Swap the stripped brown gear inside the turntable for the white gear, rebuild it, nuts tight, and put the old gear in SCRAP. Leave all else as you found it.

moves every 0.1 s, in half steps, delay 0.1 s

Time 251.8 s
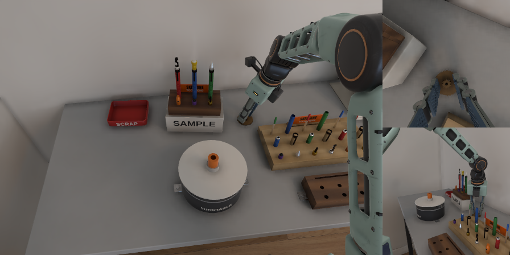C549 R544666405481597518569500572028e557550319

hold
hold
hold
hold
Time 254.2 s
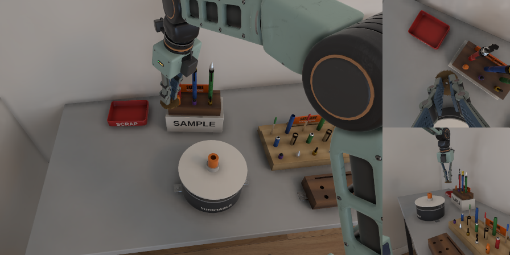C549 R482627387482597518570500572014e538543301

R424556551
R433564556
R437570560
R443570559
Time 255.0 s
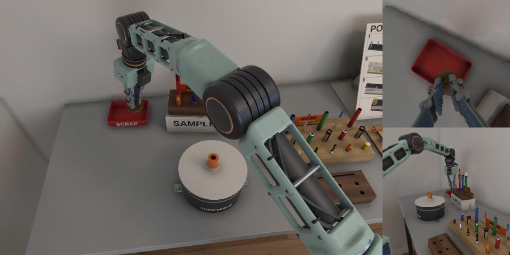C549 R453652410482597517569500572014e516577326

hold
hold
R500498500500502500500
hold
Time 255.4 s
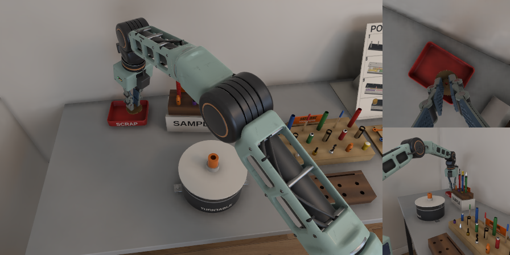C549 R452655411481597518569500572014e515580327

hold
R500516503
R501532506
R501540506
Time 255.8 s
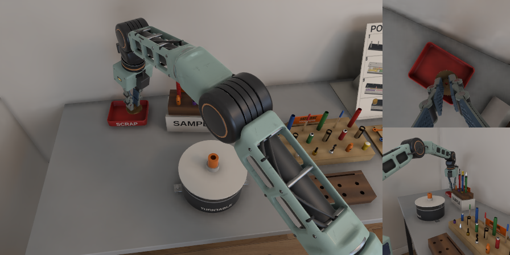C549 R452657412481597518570500572014e515581327

R500536500
R498528499
R500518500500500500516
R500508500
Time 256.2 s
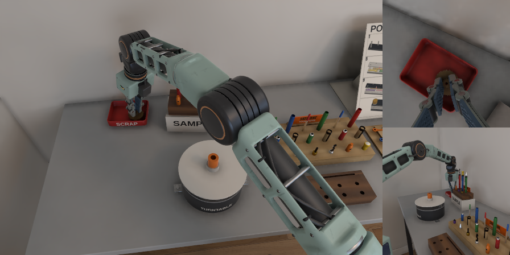C549 R452664412481597518570500572014e514584328

hold
hold
hold
hold
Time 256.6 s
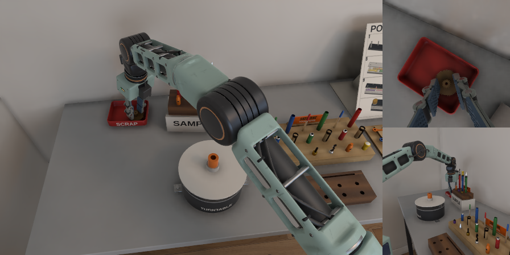C549 R452666412481597518570500572030e514584328

R500476500
R501450498500500500513
R510426488
R519416477500500500530
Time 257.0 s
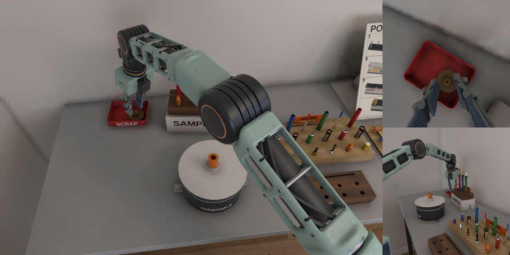C549 R453656411481597518570500572041e516579327

R527410465
R528416461498498499516
R524434465
R516456477
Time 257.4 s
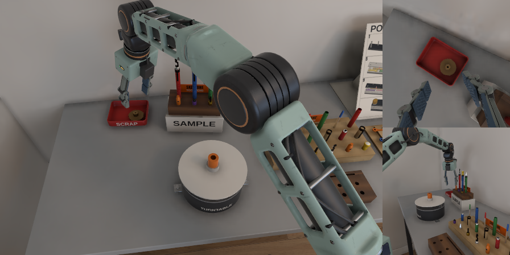C549 R458640404481596518569500572070e520567321

R509478489
R503494497
hold
hold
